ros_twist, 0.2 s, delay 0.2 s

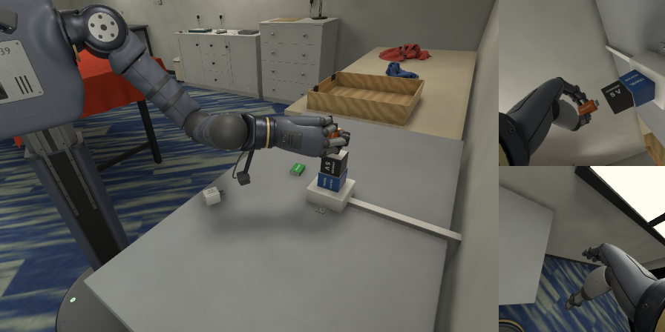R 509 2 269, 0 0 -100, 100 0 0, 96, tips 15 -12 123, 21 106 124, 4 106 125, -13 107 122, -28 104 102. L 537 549 179, -15 98 -15, -99 -15 -2, 18, tips 16 -28 124, 24 -61 125, 6 -62 125, -10 -42 56, -22 -42 51. Camera 889 145 449, -73 41 -55, 53 85 -6

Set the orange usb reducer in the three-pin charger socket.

right_twist: {linear: {x: 0.000, y: 0.000, z: 0.000}, angular: {x: 0.00, y: 0.00, z: 0.00}}
right_gripper: {position: 0.096}
right_thumb: {thumb_x: 0.000, thumb_y: 0.000, thumb_z: 0.000}
right_index: {index_x: 0.000, index_y: 0.000, index_z: 0.000}
right_middle: {middle_x: 0.000, middle_y: 0.000, middle_z: 0.000}
right_ring: {ring_x: 0.000, ring_y: 0.000, ring_z: 0.000}
right_little: {little_x: 0.000, little_y: 0.000, little_z: 0.000}
left_twist: {linear: {x: -0.002, y: 0.025, z: -0.018}, angular: {x: 0.26, y: 0.07, z: 0.40}}
left_gripper: {position: 0.004}
left_thumb: {thumb_x: 0.000, thumb_y: 0.000, thumb_z: 0.000}
left_index: {index_x: 0.000, index_y: 0.000, index_z: 0.000}
left_middle: {middle_x: 0.000, middle_y: 0.000, middle_z: 0.000}
left_ring: {ring_x: 0.000, ring_y: 0.000, ring_z: 0.000}
left_little: {little_x: 0.000, little_y: 0.000, little_z: 0.000}
